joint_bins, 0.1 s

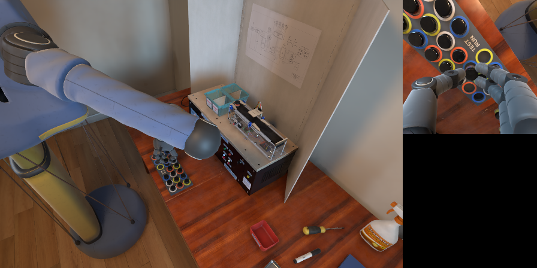R joints 65 57 -111 125 -61 -35 23, 426 -299 62, 1 0 -100, -63 78 -1, 18, tips 0 -20 176, 15 20 177, -15 21 178. Torso joints 896. Base. Camera 90 -1060 1077, 43 56 -71, 80 -60 1

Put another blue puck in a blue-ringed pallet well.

128 128 128 128 128 128 128 6 128 128 128 128 128 128 128 128 128 128 128 128 128
